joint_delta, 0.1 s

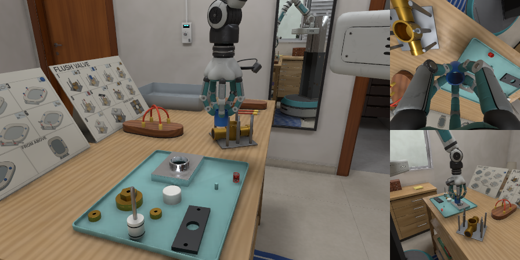R joints -10 38 115 1 27 -90, 521 85 156, 0 0 -100, -18 98 0, 35, tips 0 -23 146, 23 -7 146, 15 21 146, -15 22 146, -23 -7 146. Torso joints 872. Base. Camera -31 593 372, 75 -56 -35, -60 -80 -1

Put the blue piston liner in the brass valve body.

R563501454494545433485t500522488i473509483m482475482r516474482l527510482 B500500500
